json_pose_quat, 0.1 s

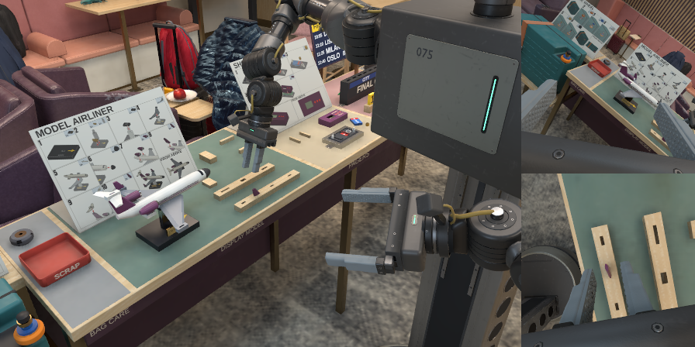R 231 -509 119, 30 5 -95, 17 -98 1, 29. L 439 55 346, 51 -84 -19, -78 -55 30, 110. Base. Camera 859 451 787, -49 -70 -52, -81 58 -3
{"right": {"position": [0.231, -0.509, 0.119], "rotation": [0.011, -0.984, -0.086, -0.155], "gripper": 0.029}, "left": {"position": [0.439, 0.055, 0.346], "rotation": [0.393, 0.723, -0.268, 0.502], "gripper": 0.110}, "base": [0.000, 0.000, 0.000]}

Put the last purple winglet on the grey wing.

{"right": {"position": [0.218, -0.504, 0.099], "rotation": [0.013, -0.984, -0.087, -0.155]}, "left": {"position": [0.440, 0.055, 0.346]}}
